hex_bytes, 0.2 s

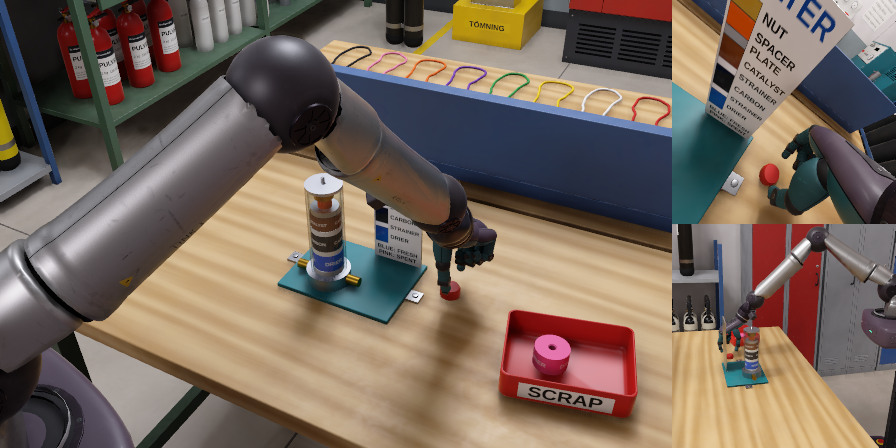R 148 722 855, 0 100 0, 51 0 86, 28, tips 15 17 124, 15 76 126, 6 44 74, -10 40 66, -21 39 60. Base. Camera 762, -3 59 81, 100 5 0

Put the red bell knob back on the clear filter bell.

8087F57FC800800800B60800800800800800800800800800800800800800800800800800800
